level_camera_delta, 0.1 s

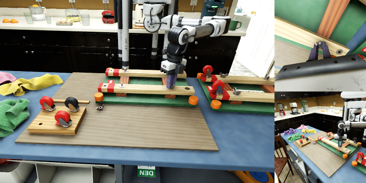R 164 380 661, 0 100 0, 82 0 57, 15. Base. Camera 1263, 1 54 84, 100 -2 0

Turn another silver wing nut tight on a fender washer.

R500500499499511500485 B500500500
